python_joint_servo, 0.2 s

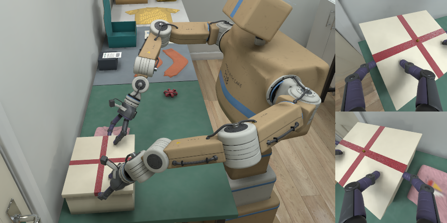R joints 100 8 -112 79 -37 -16 -122, 584 -14 926, 59 36 -73, 29 -93 -23, 51, tips 0 -34 146, 0 34 147. L joints 101 32 -120 67 -25 20 -160, 623 209 929, 45 -49 -74, -57 -80 19, 53, tips 0 28 145, 0 -42 147. Torso joints 472. Base. Camera 573 863 1694, -19 -78 -60, -97 24 -1
right.servo_j([1.740, 0.146, -1.963, 1.376, -0.639, -0.283, -2.137])
right.gripper.move(0.051)
right.move_thumb(0.000, -0.034, 0.146)
right.move_index(0.000, 0.034, 0.147)
left.servo_j([1.765, 0.555, -2.100, 1.174, -0.435, 0.344, -2.798])
left.gripper.move(0.053)
left.move_thumb(0.000, 0.028, 0.145)
left.move_index(0.000, -0.042, 0.147)
torso.move(0.472)
base.move(0.000, 0.000, 0.000)

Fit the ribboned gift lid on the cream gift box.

right.servo_j([1.733, 0.141, -1.963, 1.363, -0.627, -0.271, -2.146])
right.gripper.move(0.036)
right.move_index(0.000, 0.019, 0.144)
left.servo_j([1.754, 0.545, -2.097, 1.163, -0.430, 0.357, -2.796])
left.gripper.move(0.038)
left.move_index(0.000, -0.027, 0.145)
